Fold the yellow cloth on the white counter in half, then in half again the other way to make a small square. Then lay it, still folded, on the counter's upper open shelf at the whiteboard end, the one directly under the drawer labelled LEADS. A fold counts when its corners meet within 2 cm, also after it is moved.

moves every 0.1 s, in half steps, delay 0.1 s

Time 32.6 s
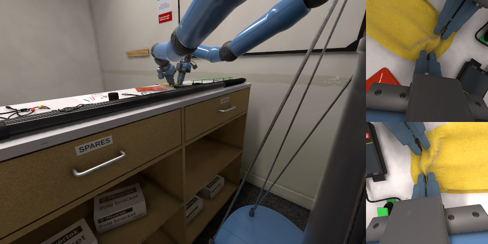C519 R488535527474594478433498574006e553490479 L478534517524580555590502457005e496484413

R517478492515496512500 L521480494492510515500
R521448492520494518500 L528452497494512519500
R523430490520494518500 L529434493496510520500
R517450488513496511500 L521450492497506512500
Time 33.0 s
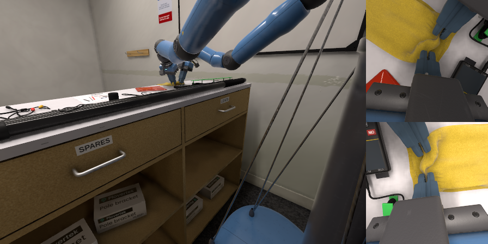C519 R491530526467593486431486571004e558501474 L481530516520584550587508452003e500488413

R507482493506498505490
L500500500500502500500
hold
R498502502
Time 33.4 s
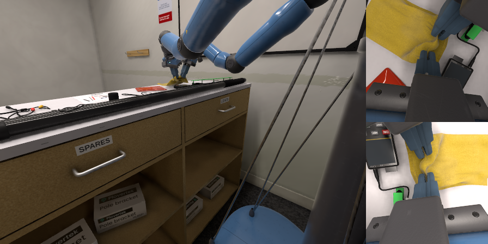C519 R493524524462592492431478569004e560504472 L484524515517586549585512449003e502488413

hold
hold
hold
L500502498
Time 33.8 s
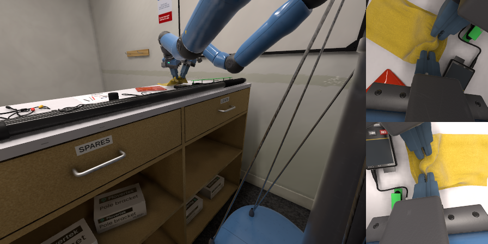C519 R493524525462592492431478569004e560504473 L484524516517586549585512449003e502488414

hold
hold
R502458498511498511500 L504458496501504508500
R507416495522498521500 L509416493502508518500
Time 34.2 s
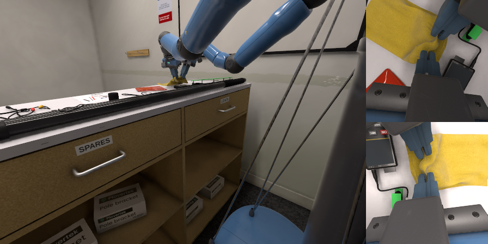C519 R493524524462592492431478569004e560504473 L484524515517586549585512449003e502488413

R511400491526498523500 L511398489504508521500
R511402491526498523500 L511400489504508521500
R509404493526498523500 L511404491502510520500
R507404495524498523500 L509406493502510520500
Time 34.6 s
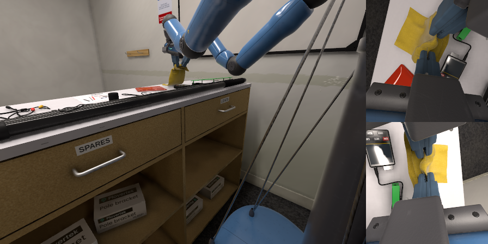C519 R495504523447585507436455562004e562507471 L486504514508586550579525445003e505486415

R507402495523498525500 L509404493502508520500
R509410493524498523500 L509414491502508518500
R507458495 L507460495506508519500
R498514502500500498500 L498514502510504517500
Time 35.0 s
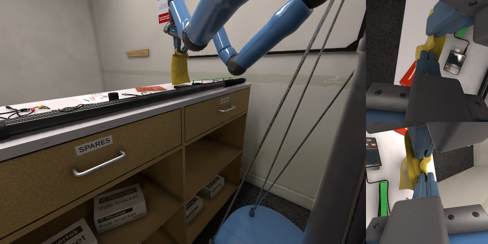C519 R497484522433572521445434551004e563507472 L488484512498586551571537440003e507479419

R482552516491500489500 L482552514508502515500
R469564529487500487500 L469564527507500511500
R460564536487500487500 L460564536507500509500
R458560538491500487500 L457560540509500507500
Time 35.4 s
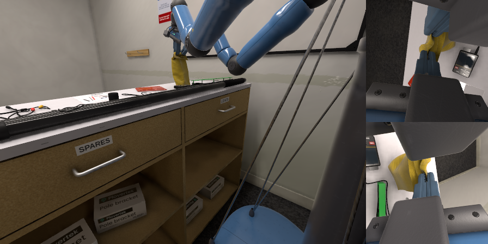C519 R493491525437576517441439553004e562506472 L485491515490582556565549441003e509486417

R457558540 L455558539509500507500
R457558540502502502500 L455558539509500509500
R457558540505502507500 L455556539507500507500
R460560538 L458558538508498503500
